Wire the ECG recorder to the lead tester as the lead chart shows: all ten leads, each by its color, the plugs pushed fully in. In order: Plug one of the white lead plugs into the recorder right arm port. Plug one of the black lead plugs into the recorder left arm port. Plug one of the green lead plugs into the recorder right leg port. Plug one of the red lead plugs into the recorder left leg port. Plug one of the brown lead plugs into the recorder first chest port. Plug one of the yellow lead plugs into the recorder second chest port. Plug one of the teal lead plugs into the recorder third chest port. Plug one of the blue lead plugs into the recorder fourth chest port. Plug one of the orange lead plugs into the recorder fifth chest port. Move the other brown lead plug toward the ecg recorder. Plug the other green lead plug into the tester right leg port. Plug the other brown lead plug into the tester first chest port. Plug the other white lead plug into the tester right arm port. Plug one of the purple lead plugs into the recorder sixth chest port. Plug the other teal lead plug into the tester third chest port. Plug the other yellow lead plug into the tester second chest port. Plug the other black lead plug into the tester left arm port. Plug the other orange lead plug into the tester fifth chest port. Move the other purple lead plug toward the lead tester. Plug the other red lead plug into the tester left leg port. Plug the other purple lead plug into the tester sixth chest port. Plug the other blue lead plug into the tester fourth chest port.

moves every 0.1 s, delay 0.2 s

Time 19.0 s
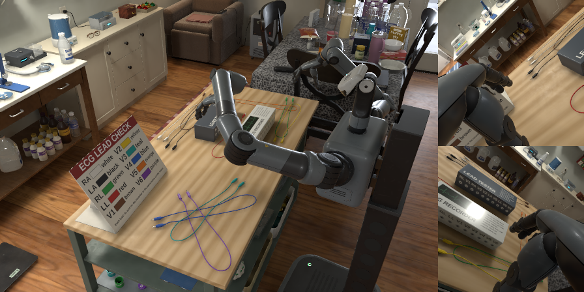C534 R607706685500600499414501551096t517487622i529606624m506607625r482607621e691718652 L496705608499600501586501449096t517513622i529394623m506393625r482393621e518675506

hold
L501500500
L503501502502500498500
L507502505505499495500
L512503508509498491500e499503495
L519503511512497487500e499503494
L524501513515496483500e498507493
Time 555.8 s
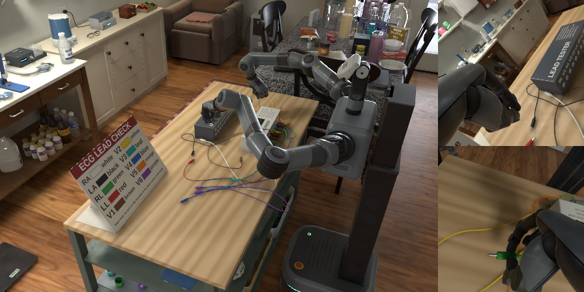C534 R556755750492593536577529443000t516534607i525555609m506545564r486543557e617693715 L494719625489598516556519419000t516459623i524448625m506450624r487448621e546697515

R463483452500469511500t503514493i499487491e501480493 L500501506
R467486449499469510500t504516492i499486490 L498505519501501501500
R469489446497469510500 L495511534503505502500
R472491445496469510500 L493517546506512503500
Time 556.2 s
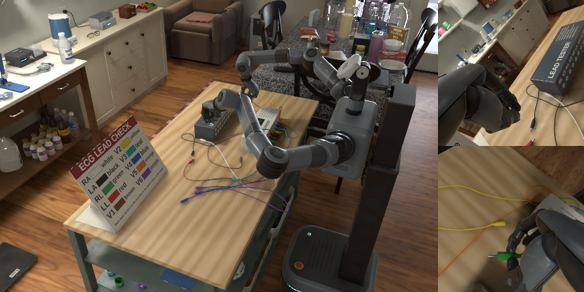C534 R540748732465589529588541478000t516534607i525554609m506545563r486543556e616684711 L494719625489598516556519419000t517459623i524448625m506450624r487448621e546697516

R475493444495470509500 L493521550509517505500
R476494442494471508500 L494523549512520505500
R475496442493472507500e490500494 L495524544513521505500
R474499442493473507500t505514493i499487491e485502491 L496524538512519504500
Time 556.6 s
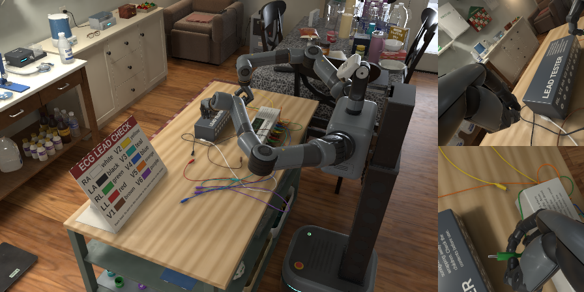C534 R526743704443582500581555521000t515535607i525554609m506545563r486543556e616681710 L491726647488595528537530412000t517459623i524448625m506450624r487448621e539704528

R475504442493474506500i499486491e481507490 L498524532511516502500
R476510444493477504500t505512494i499487492e477512488 L500525528510514501500
R479517453494481503500t505514493i499486491e479514489 L501525524508511501500
R485526467495486503500t506515492i499485490e483517493 L502525520506508501500
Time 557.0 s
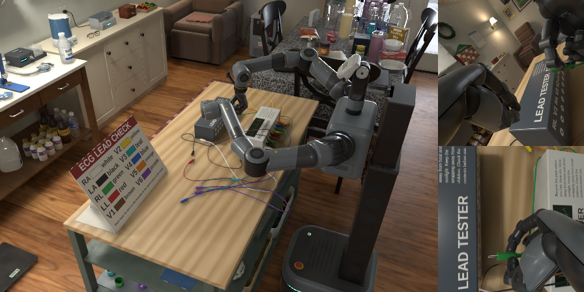C534 R515744677443576468562565544000t515535607i525554609m506545563r486543556e610683706 L490737663495589545512546412000t517459623i524448625m506450624r487448621e535715541

R492524482496491502500e490514497 L503519514504505501500
R497513494498496501500 L503510507
Rt505514493i499487491 L501501501500501500500
Rt504509496i499490494
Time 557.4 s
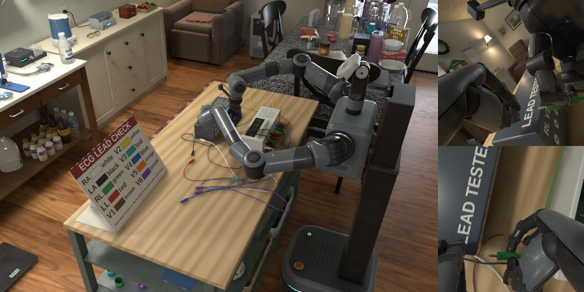C534 R509753664448572453551570550000t516535607i525554609m506545563r486543556e602689702 L490746671499585552502552415000t517459623i524448625m506450624r487448621e536725549

R501499500t504506497i499493496
hold
hold
hold
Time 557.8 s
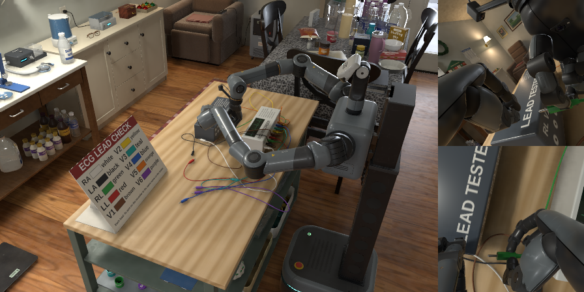C534 R509753664448571453551570550000t516534607i525554609m506545563r486543556e602689702 L491746671499585552501552415000t517459623i524448625m506450624r487448621e536725550

hold
hold
hold
hold
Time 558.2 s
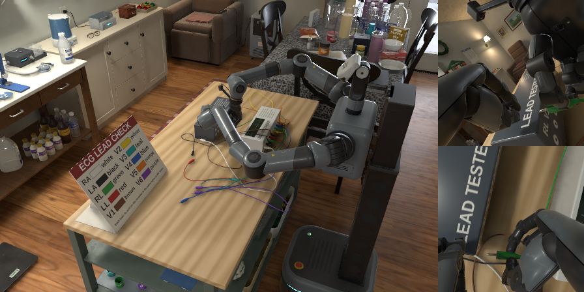C534 R509753664448571453551570550000t517534607i525554609m506545563r486543556e602689702 L491746671499585552501552415000t517459623i524448625m506450624r487448621e536725550

R500508501499500499500 L500505506
R500516503498501498500 L499510510500501500500
R499519504498501498500 L499513508
R499518504498501498500 L500512503
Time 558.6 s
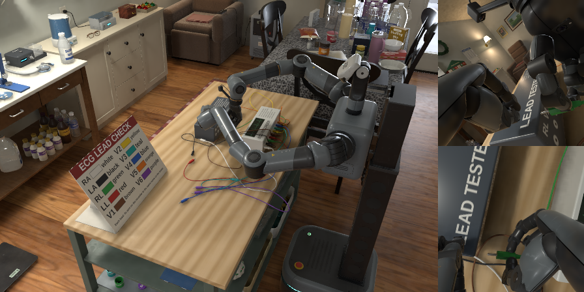C534 R509754664448571453551570550000t517534607i525554609m506545563r486543556e602690702 L490747672499585552501552415000t517459623i524448625m506450624r487448621e536726551

R499516502499501498500 L501510500
R500514501499502498500 L501508498
R499513503498502498500 L500510499t502489496i499508497m500503498
R498513504498501497500 L500511500t503480491i499515494m500507497
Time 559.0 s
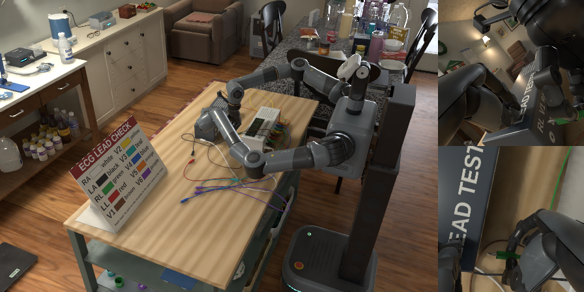C534 R509763665450572452554569547000t517534607i525554609m506545563r486543556e600694702 L490751674500585553500553415000t516458622i524448625m506449624r487448621e536728554

R497512503498501497500 Lt504476488i499518492m500509496
R496509503498501498500 Lt503478489i499517492m500508496
R496507504 Lt503483490i499515493m500507496
R496505503 Lt502490495i499510496m500504498
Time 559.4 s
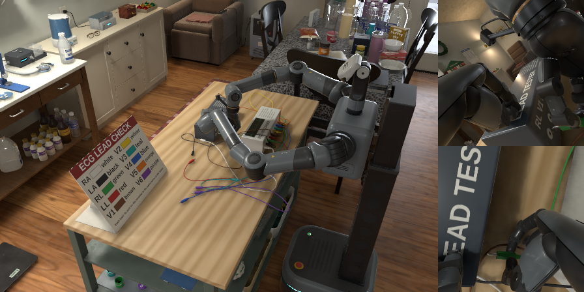C534 R508768666452572451558569544000t517534607i525554609m506545563r486543556e599698701 L490752673499585553500553415000t516453621i524447625m506449625r487448621e536729553

R495503502 Lt501498498i500505498m500502499
R495501502 Lt500499498
R495500503 Lt501489493i499511495m500505497
R495500503 Lt502481489i499515493m500507496
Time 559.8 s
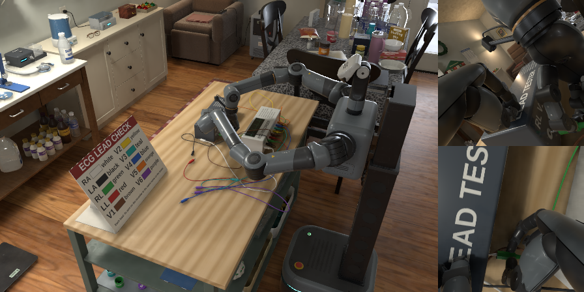C534 R506769667452572450558569543000t517534607i525554609m506545563r486543556e597700701 L490752673499585553500553415000t516454620i524447625m506449625r487448621e536729553

R496501502 Lt503482492i499516494m500507497r500504500
R498501501 Lt503487495i499513496m500506498
Rt503508496 Lt502491498i499510497m500504499
Rt503507497 Lt502496499i499508497m500503499
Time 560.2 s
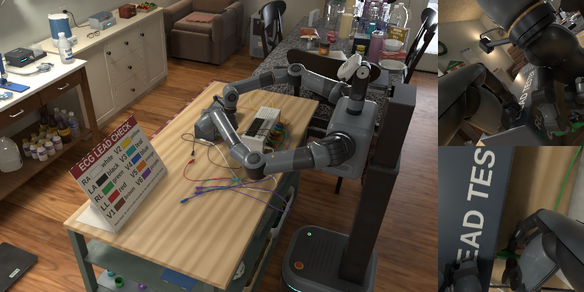C534 R505769668452572450558569543000t517533607i525554609m506545563r486543556e597701700 L490752674499585553500553415000t516454619i524449625m506450624r487450621e536729554

Lt501500501i500505498m500502499
Li500504498m500502499r500496500
Rt503508497 L500508501t501499501i500505498
R497501502 L500511500t502497500i499507497
